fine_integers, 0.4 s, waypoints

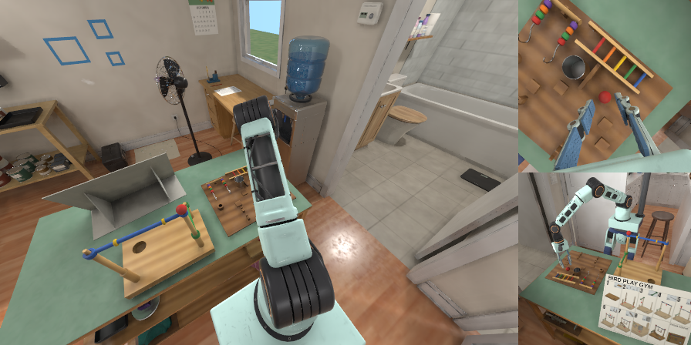R 595 -237 69, 9 15 -98, 85 -53 0, 47. Base. Camera -10 94 751, 61 -36 -70, -50 -87 0
59539,-23660,6910,-26675,-14694,-2289,4724,0,0,0

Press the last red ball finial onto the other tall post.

59881,-23081,3487,-26691,-14700,-2299,4725,-8,5,0
